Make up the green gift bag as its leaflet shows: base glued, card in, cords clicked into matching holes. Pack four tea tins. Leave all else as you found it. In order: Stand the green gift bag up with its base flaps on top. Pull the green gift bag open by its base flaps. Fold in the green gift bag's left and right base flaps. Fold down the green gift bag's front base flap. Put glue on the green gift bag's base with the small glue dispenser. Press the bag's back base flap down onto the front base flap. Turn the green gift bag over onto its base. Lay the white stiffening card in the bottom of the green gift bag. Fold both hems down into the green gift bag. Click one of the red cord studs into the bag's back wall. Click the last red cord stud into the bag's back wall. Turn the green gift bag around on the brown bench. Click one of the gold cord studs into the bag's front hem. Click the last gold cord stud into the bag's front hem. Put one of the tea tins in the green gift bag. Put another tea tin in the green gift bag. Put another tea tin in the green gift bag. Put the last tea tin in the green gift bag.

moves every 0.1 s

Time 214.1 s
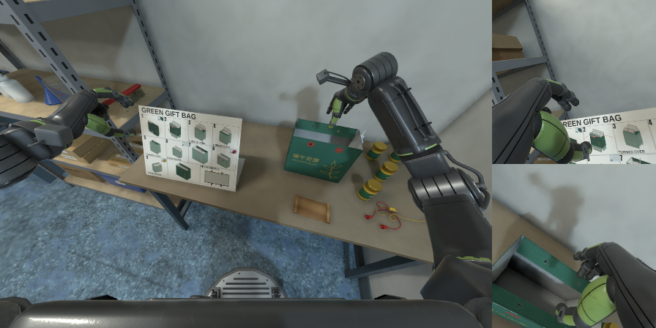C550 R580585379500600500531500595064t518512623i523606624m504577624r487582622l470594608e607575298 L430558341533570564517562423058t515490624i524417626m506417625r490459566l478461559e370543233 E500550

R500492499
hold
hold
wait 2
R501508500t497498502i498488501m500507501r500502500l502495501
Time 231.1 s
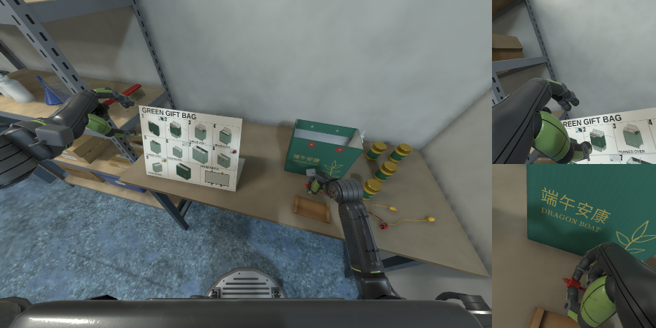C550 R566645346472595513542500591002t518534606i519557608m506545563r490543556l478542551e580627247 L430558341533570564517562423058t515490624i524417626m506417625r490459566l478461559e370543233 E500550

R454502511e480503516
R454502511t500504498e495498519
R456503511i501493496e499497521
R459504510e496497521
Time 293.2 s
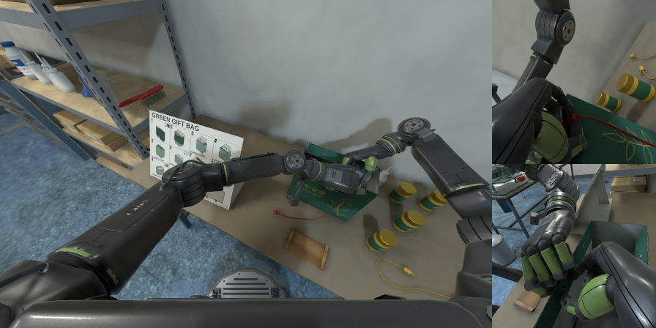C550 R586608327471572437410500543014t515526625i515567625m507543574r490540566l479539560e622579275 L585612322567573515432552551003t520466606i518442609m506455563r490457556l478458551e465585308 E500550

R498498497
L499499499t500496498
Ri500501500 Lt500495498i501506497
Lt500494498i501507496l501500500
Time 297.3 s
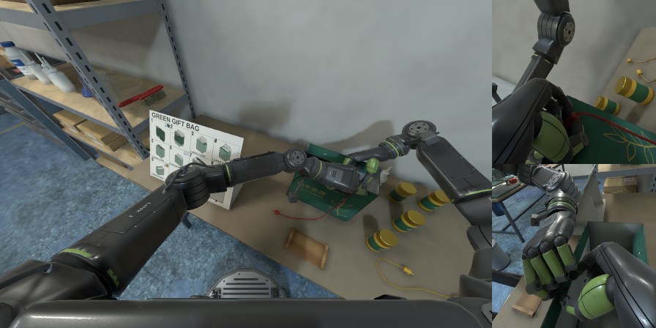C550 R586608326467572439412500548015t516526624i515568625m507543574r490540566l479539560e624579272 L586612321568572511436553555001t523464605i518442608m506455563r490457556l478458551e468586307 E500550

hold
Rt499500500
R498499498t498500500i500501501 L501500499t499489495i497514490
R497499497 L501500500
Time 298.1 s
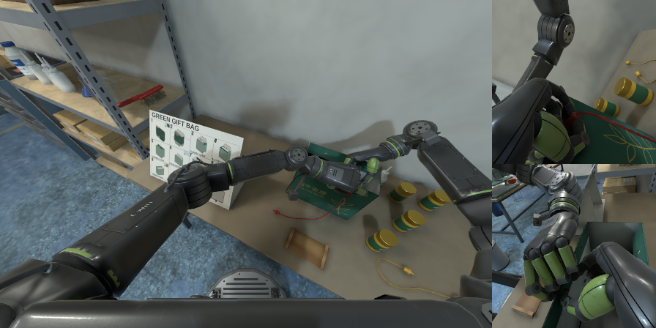C550 R586608326466572440413500549014t515526624i515567625m507543574r490540566l479539560e624579271 L586612321569572510437553557001t525465605i520443608m506455562r490457556l478458551e469585307 E500550

hold
Ri500503501
Rt501500500
hold
Ri500504501
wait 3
R498500497i501505501 L499500501
R498500498 L499500500
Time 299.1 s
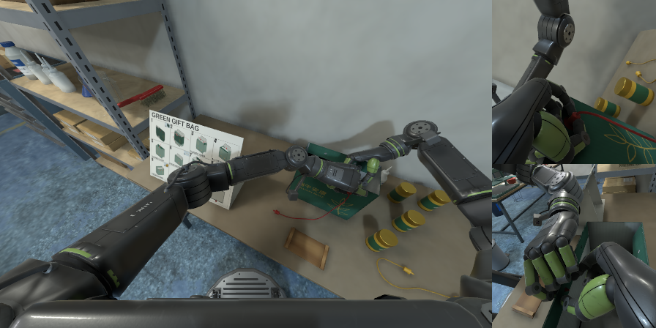C550 R586608326466572440413500549014t515526624i515567625m507543574r490540566l479539560e624579271 L586612321569572510437553557001t525465605i520443608m506455562r490457556l478458551e469585308 E500550

R498499499 L499500499500497501500t498490496
R498499499 L499500499499494501500e496493504
R498499499 L499500499498494501500
L499499499499494501500
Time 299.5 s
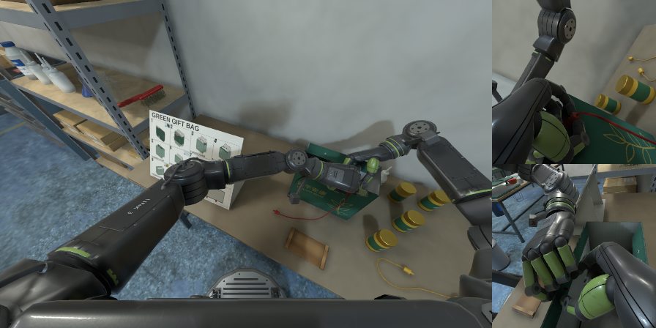C550 R586608326466572439413500548015t515526624i516569626m507543574r490540566l479539560e624579272 L586612321567573514432552552001t524465605i520443608m506455562r490457556l478458551e467582309 E500550

Ri500502500 L499499499499493501500t499490496i500511494
L499499499498493500500
L499499499498493500500t498494497i500508496
Ri499498499 L499499500499493501500t499493497
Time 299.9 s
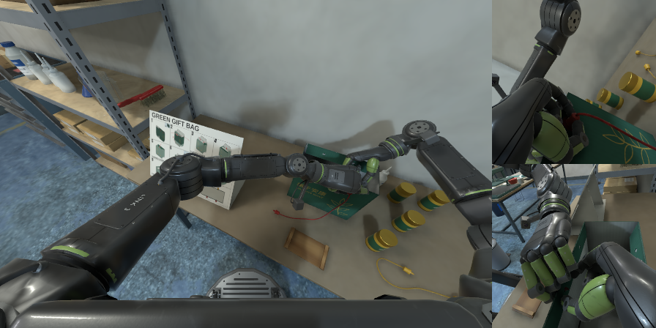C550 R586608326467572439412500548016t514526624i516571626m507543574r490540566l479539560e624579272 L586612321564574519427553543001t523465606i518442608m506455563r490457556l478458551e465579311 E500550

L499499500t499491496i502510495
Lt500490495i502511494
Ri500499500
hold
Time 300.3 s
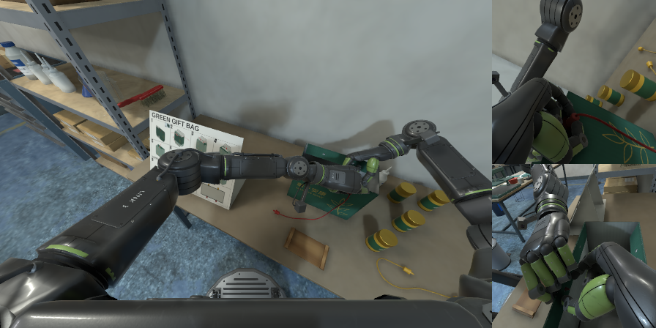C550 R586608326467572439412500548015t514526624i515569625m507543574r490540566l479539560e624579272 L586612322563575521425552540002t522465605i518442609m506455563r490457556l478458551e465576312 E500550

hold
R499500499t502499501i500499500
L499499499
Rt502499501 L499499498500499499500
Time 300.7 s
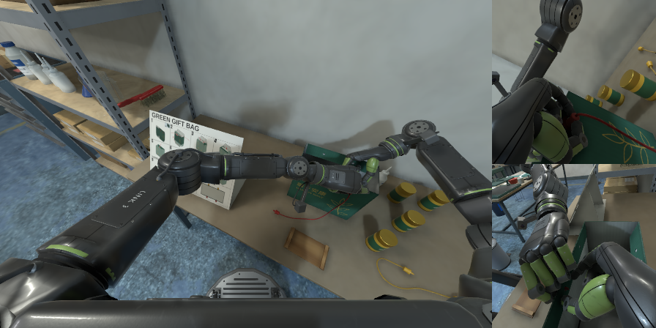C550 R586608326467572439412500548015t514526625i515568625m507543574r490540566l479539560e624579272 L586612322563575521425552540002t522465605i518442609m506455563r490457556l478458551e465576312 E500550

L499499498501498499500
Rt502499500 L500499498502498499500
L500499498502499499500
L500499499
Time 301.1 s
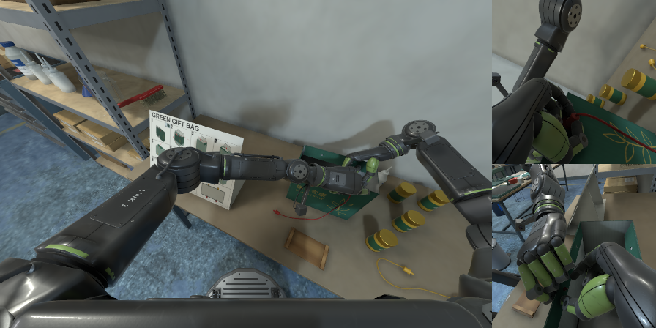C550 R586608326467572439412500548015t515526625i515568625m507543574r490540566l479539560e624579272 L586612321564573523425553540001t522465605i518442609m506455563r490457556l478458551e464575313 E500550

R498499497 L501499501
L501499502
R498499497 L501499502
hold
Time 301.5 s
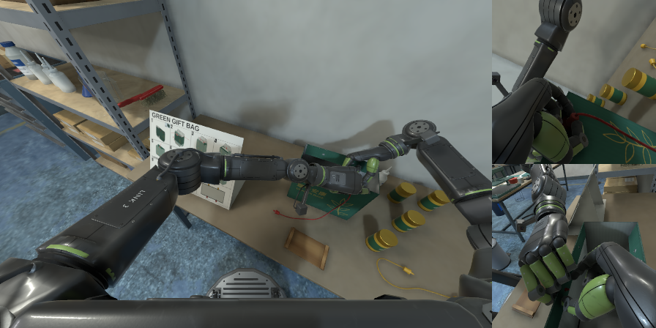C550 R586608326467572439412500548015t513525624i515568625m507543574r490540566l479539560e624579272 L587612322564573523425553540001t522465605i518443608m506455563r490457556l478458551e465576312 E500550

R498500497t504500500
Rt505500500
hold
Rt504505500i500496500
Rt502505500 L500499500500501500500t501491497i502510495
R499500498i500495500 L500499500500502500500
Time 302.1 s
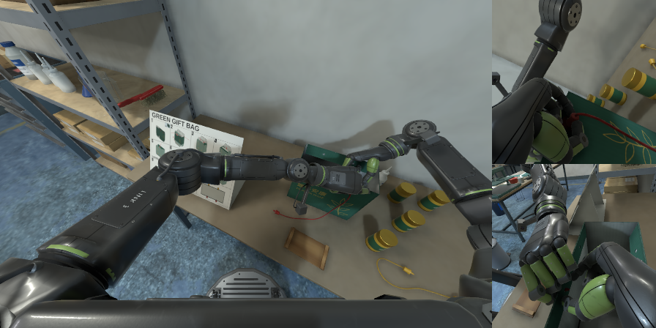C550 R586608326467572439412500548013t513526624i515565625m507543574r490540566l479539560e624579272 L587612322564573523425553540001t522465605i518443608m506455563r490457556l478458551e465577312 E500550

R499500498t502505500i500495500 L500499500500503500500t500492497i502509495
R500499498t502505500 L499499499500503500500
R500498497t502501500i500499500
R500498497t503508498i501493498m499500499l500501499 L500499499
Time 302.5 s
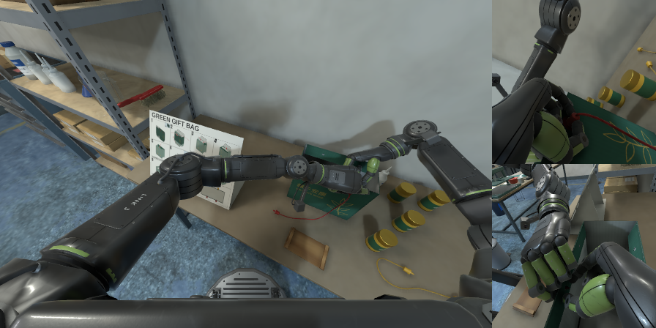C550 R587608326467572439412500548007t513530624i515561626m507543574r490540566l479539560e624579271 L586612322565573521427553543001t523465605i519442608m506455563r490457556l478458551e465579311 E500550

Rt503514496i502486496m500500497r500500497l500500497
Rt504518495i503483494l501500497
Rt503513496m500500497r500500497l501500497
Rt502506498i501494497m500500497r500500497l501501497
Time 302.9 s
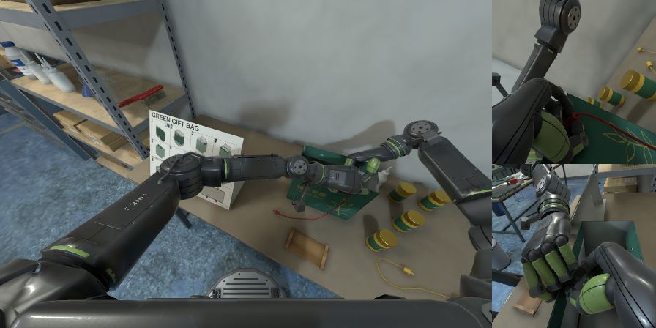C550 R587608326467572439412500548000t515541622i517552623m507543571r490540563l479539557e624579271 L587612322565573521427553543001t523465605i519442608m506455563r490457556l478458551e465579311 E500550

Rt501501500i500499500m500500497
Rt501498501i500502501m500500497r500500497l500500498
Rt501497501i500503501m500500497r500501497l500500498
Rt500497501i499504501r500501498l500501498
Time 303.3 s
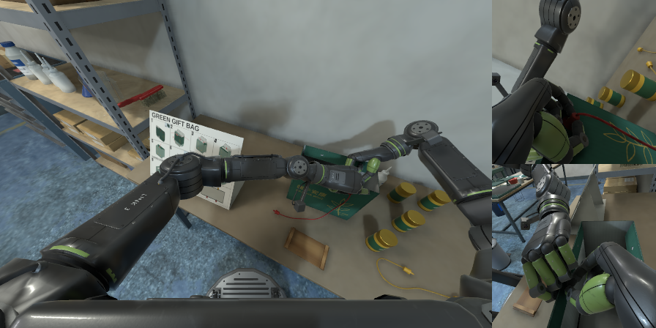C550 R587608326467572439412500548000t515540622i517553623m507544567r490540560l479540554e624579271 L587612322565573521427553543001t523465605i519442608m506455563r490457556l478458551e465579311 E500550

Rt501496501i499505501m500501500r500502500l500501500
Rt501497501i500501501m500500502r500501502l500500502
Rt501502500i500495499m500500501r499501501l500500501
Rt501504499i501493498m500500498r499501499l500500499
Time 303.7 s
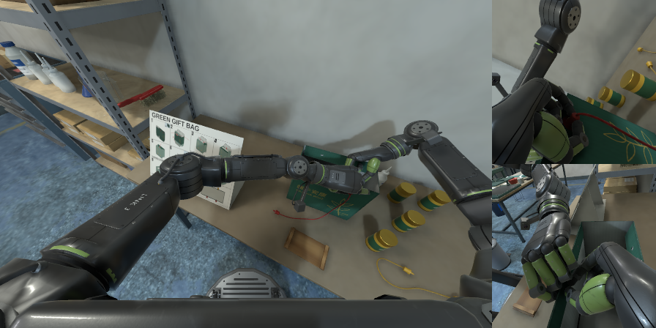C550 R587608326467572439412500548000t515539622i516555624m507544568r490541560l479540555e624579271 L587612322565573521427553543001t523465605i519442608m506455563r490457556l478458551e465579311 E500550

Rr500501497
Ri501495499m500500497l500501498
Rm500501498r500501498l500501498
Rm500501498r500501498
Rt501504499i501495498
Rt501505499m500500499
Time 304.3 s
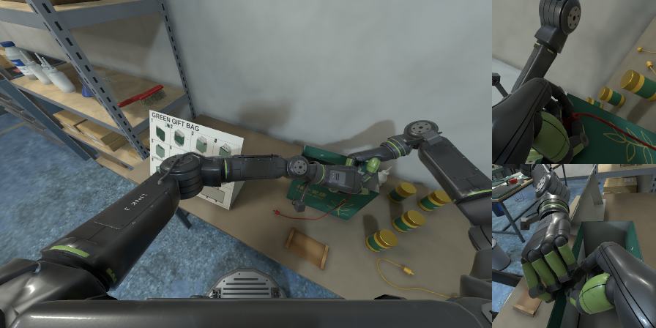C550 R587608326466572439412500548000t515540622i517552624m507545563r490543556l478541551e624579271 L587612322565573521427553543001t523465605i519442608m506455563r490457556l478458551e465579311 E500550

hold
Rl500500499
hold
R499499499 L499499499
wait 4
R499498499 Lt498495498i501507496
R500498500t500500502i499501502m499499511r500497510l501498509 Lt497498500i500505498
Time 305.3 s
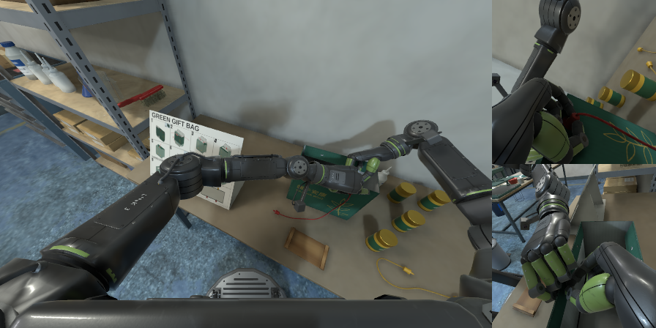C550 R587608326467572439412500548000t515541623i517552624m507545563r490543556l478541551e624579272 L587612322565573521427553543002t522465605i519442608m506455563r490457556l478458551e465579311 E500550

R500499501 Lt497497499i500505497l500500501
Rt500501501i500499501 Lt498497499
Rm500500503 Lm500500501
Rt501506498i501493498m501500500
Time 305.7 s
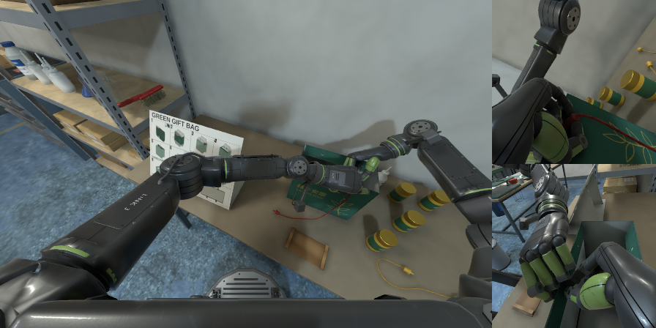C550 R587608327467572439412500548000t514540625i517553626m506544574r490540566l479539559e624579272 L587612322565573521427553543003t521466606i518442608m506455563r490457556l478458551e465579311 E500550

R499499499500499500500t501503499i500496499 Lt499496498
R499499500500498500500t501495500i499505500
R499499500500497500500t501487500i499516501m500500501 Lm500500499l501500500
R499499500500496500500t501486500i499515500
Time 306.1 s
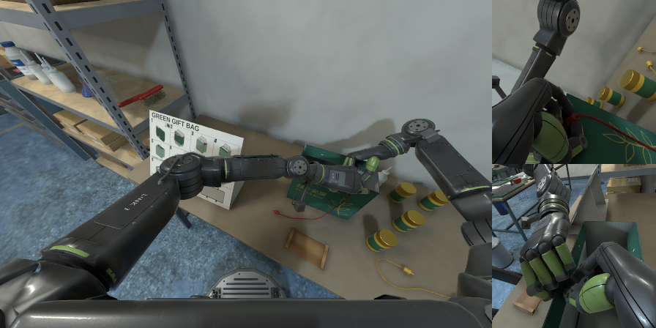C550 R588608327469572438411500545003t515533624i516559627m507544574r490540566l479539559e623579274 L587612322565573521427553543003t521466606i518442608m506455563r490457556l478458551e465579311 E500550

R499499499500496500500t500488500i499512499 L499498498501499500500
R499499498501496500500t500494500i499507498 L499498498502498499500
R499499498501497499500t500498500 L499498498502498498500
R498499498i500501500 L499498499502498499500
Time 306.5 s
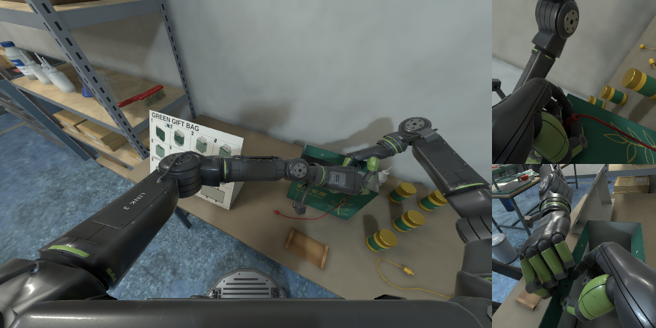C550 R588608327472572437409500540016t515525624i515568625m507544575r490540566l479539559e622579275 L587612322565572524426553542003t521466605i518442608m506455562r490457556l478458551e464578311 E500550

L499499499502498499500
R498499498
Rt500501500
R499498498 Lt500495498
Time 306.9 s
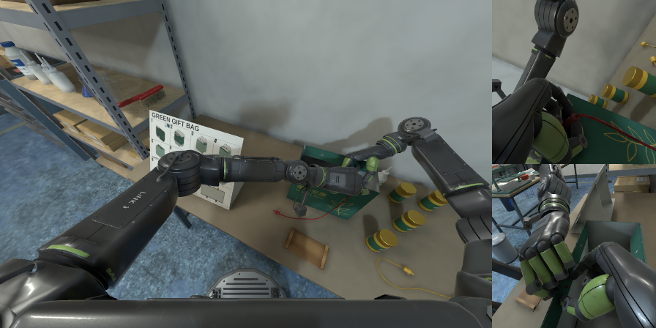C550 R587608327472572437409500541015t515526624i515568626m507544575r490540566l479539559e622580275 L587612322565571526426553542003t521466605i518442608m506455562r490457556l478458551e464577312 E500550

hold
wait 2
L500498498
hold
L501498498
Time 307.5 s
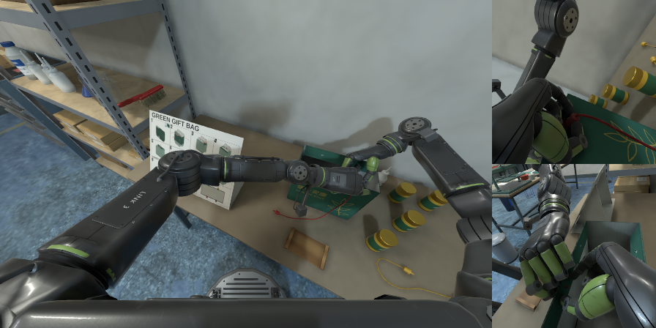C550 R587608326472572437409500541015t515526624i515568626m507544575r490540566l479539559e622579275 L587612321565571526426553542002t521466605i518442608m506455562r490457556l478458551e465577312 E500550

R498499498 L501499499
R498499497 L500499500
R498499496 L500498501i501506497
R498499496 L501498502t500494498i501507497
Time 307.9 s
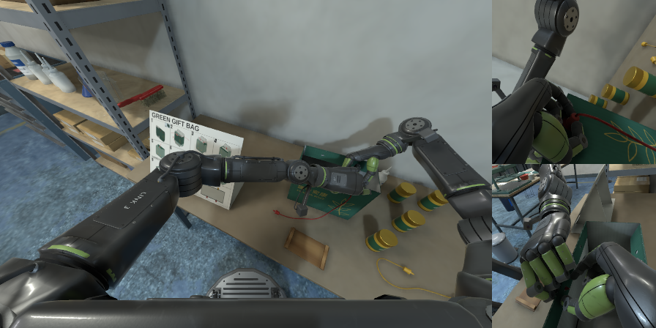C550 R587608326472572437409500541015t514526624i515568625m507544575r490540566l479539559e622579275 L588612322565571526426553542002t521466605i518442608m506455562r490457556l478458551e465577312 E500550

R498499496i500499500 L501499504t500493497i502508496
R497499495t502500500 L501499505t500491497
R496500495 L501499506t499491496i502509495
R496500494499499501500t503500500 L501499506t498490496i501511494
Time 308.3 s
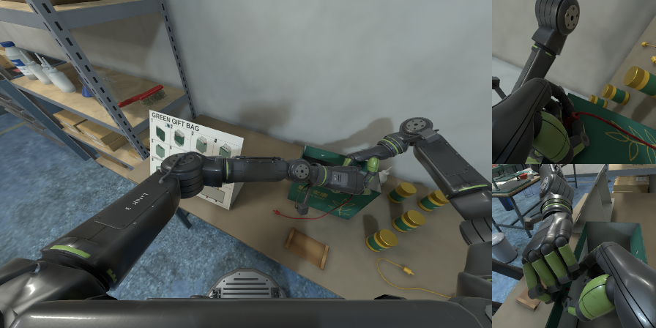C550 R587608326472573437409501541015t513525624i515567625m507544575r490540566l479539559e623579274 L588612322565571525426553542001t524465605i519443608m506455562r490457556l478458551e466578311 E500550

Rt504501500 L501499506
Rt505501500 Li502510495
Ri500501500
Rt507502501
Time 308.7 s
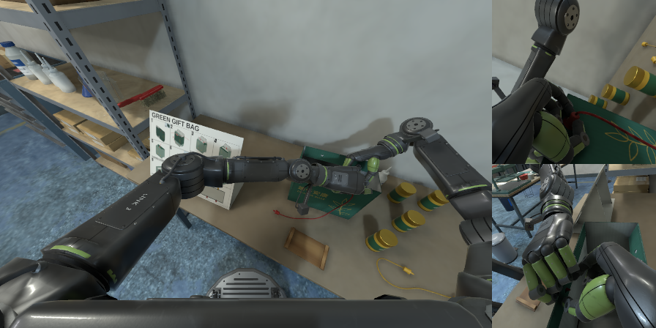C550 R587608326472572437409500541016t512525624i515567625m507544575r490540566l479539559e623579274 L589612322565571525426553542001t524465604i519443608m506455562r490457556l478458551e466578311 E500550

hold
Rt508502500i501501500
Rt508502500
hold
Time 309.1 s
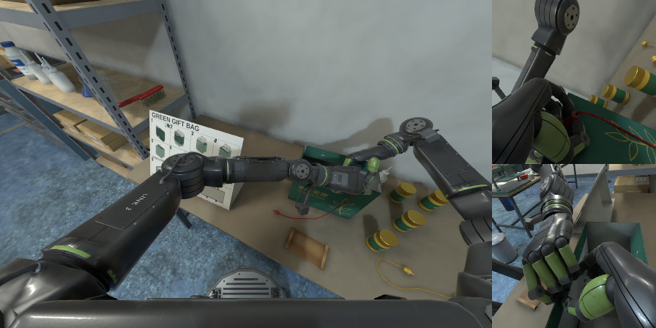C550 R587608326472573437409500541016t513525624i515567625m507544575r490540566l479539559e623579274 L589612322565571525426553542001t524465604i520443607m506455562r490457556l478458551e466578311 E500550

Rt509502500 L500498507
R495500493t509503500i501501501
Rt510503500 L500498508t495491497i501511495
Ri501502501
R495500493t511504500 L500499509
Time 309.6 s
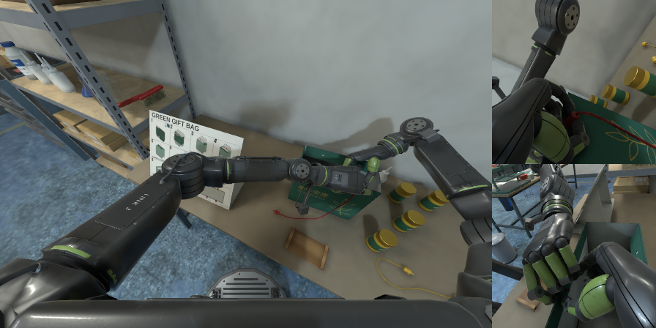C550 R587608326472573437409500541016t513525625i515567625m507544575r490540566l479539559e623579274 L589612322565571525426553542001t524465605i520443607m506455562r490457556l478458551e466578311 E500550

hold
Rt511504499
Rt512504499
Ri501503501
R495500492 L500499510
R494500491t513505499
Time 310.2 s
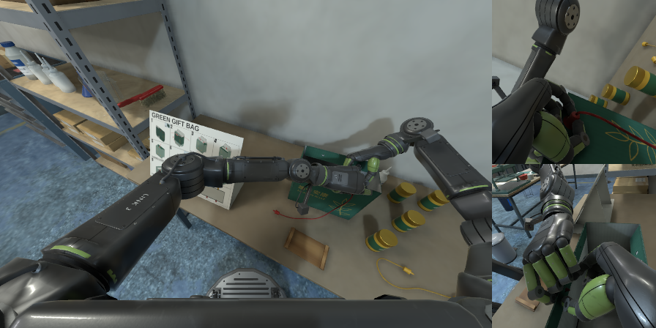C550 R587608326472573438409500541015t513525624i515567625m507544575r490540566l479539559e623579274 L589612322565571525426553542001t524465605i520443607m506455562r490457556l478458551e466579311 E500550

L501499511
Rt514505499i502503501
R494501491 L501499512501499500500
hold
Rt515505499
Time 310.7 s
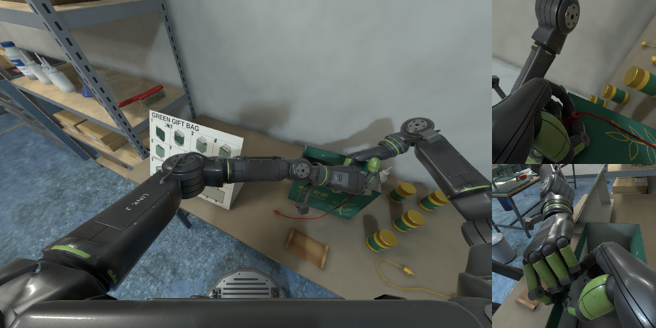C550 R587608326472573438409500542015t513525624i515567625m507544575r490540566l479539559e623579274 L589612322565572525426552542001t524465605i520443607m506455562r490457556l478458551e466578311 E500550

hold
Rt516506499
R493500490i502504501
L501499513
R493501489t517506499 L501499514
hold
Rt518506498i503504501
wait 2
Rt519506498
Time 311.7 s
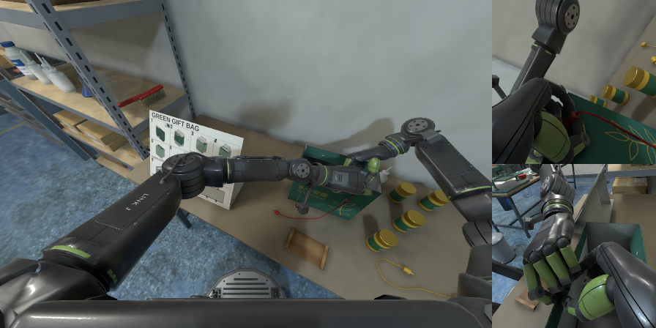C550 R587608326472573438409500542015t513525624i515568625m507544575r490540566l479539559e623579273 L589612322565572525426552542001t524465605i521443607m506455561r490457556l478458551e466578311 E500550

R493501490 Lt495492497i500509496
R494501492 L500499511t495493498
R495501494t520507498 L499499509t494493498i499508497
R496501496t513504500i501502501 L498499507t495494498i500507497
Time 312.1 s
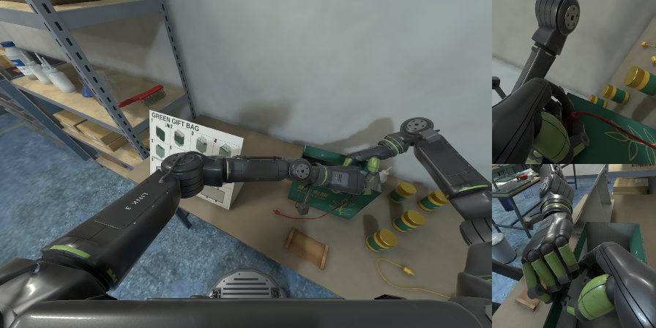C550 R587608326472573438409500541015t516526624i516569626m507544575r490540566l479539559e623579274 L588612322565572525426552542002t523465605i519443607m506455562r490457556l478458551e466578311 E500550

R496500497t504505499i500496499m500500499r500500499 L498500505
R497500497t501508499i500490498m500500497r500500497l500500497 L498500503i501507497
R498500499t500509498i500489498l501500497 L497499499t496495499
R500500501t501507498i501492498m500500497r500500497 L497498497
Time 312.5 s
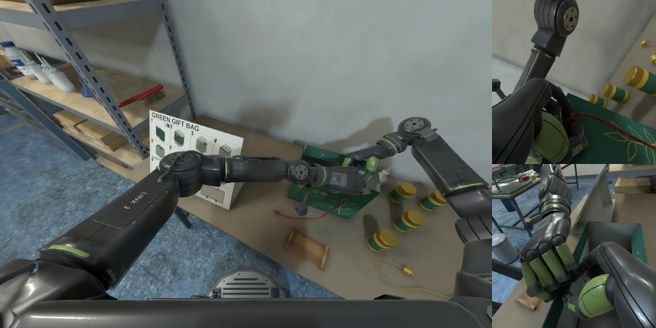C550 R587608327472572436408500540004t516533623i516561624m507544572r490540563l479539557e622580275 L587612322565571526426552542002t521466605i518442608m506455562r490457556l478458551e465577312 E500550

R501500502t500501500i500498500m500500497r500500497l501501498 L497498494
R500499503t499492502i499509502m500500502r500500502l500500502 L496499491i501506497
R500499503i499509502m500500502r500501503l500500502 L495499490t499497499i501505498
Ri499506501 L494498488t500498499i501504498m500500502r500500501l500501501
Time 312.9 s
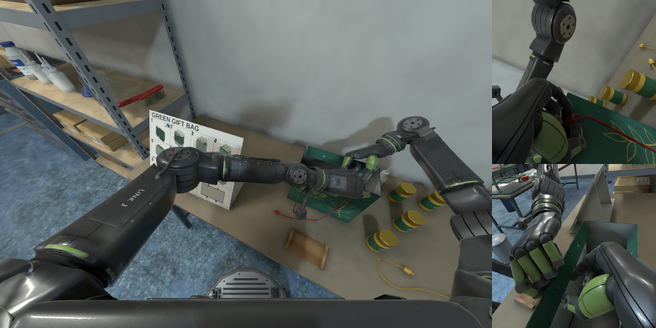C550 R588609328472572436408500540013t515528624i515567626m507544573r490540564l479540558e621580277 L586612319565571526426552542003t519466606i518442609m506455562r490457556l478458551e464575313 E500550

R499498499m499500502r500500502l500500502 L495498489m500501503r500501502
L497499493m500501503l501501502
Rt500499500 L498499497m500501502r500501502
hold
hold
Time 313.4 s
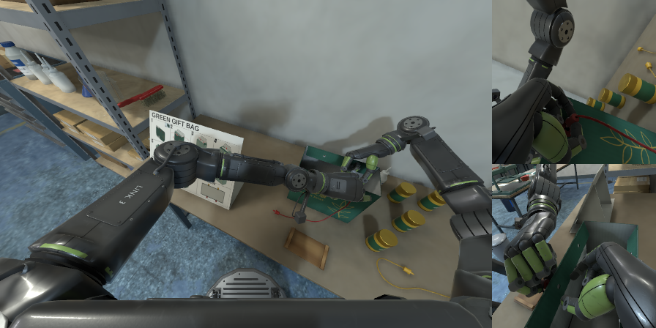C550 R588608328472572436408500540015t515526624i515568626m506544574r490540566l479540560e621580277 L585612317565571526426552542002t519466606i519442609m506456566r490459559l479459553e463571314 E500550

L496502492
L493506485500501500500
L491510486502503503500
L491514490505504505500
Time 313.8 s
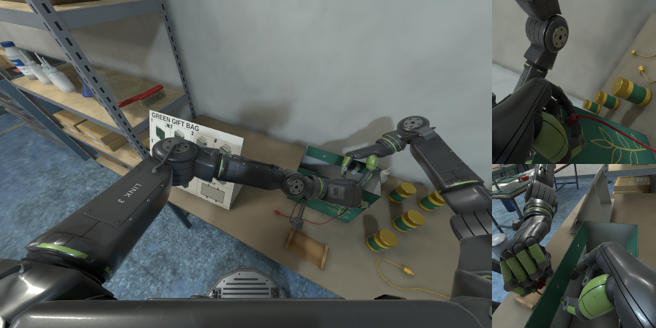C550 R588608328472572436408500540015t515526624i515568626m506544574r490540566l479540560e621580277 L583615313564572526426550544002t519466606i519442609m506456566r490459559l479459553e463569315 E500550

L493517495506507508500
L493520500507509510500
L493521503508509511500
L493521503509509511500e505515494
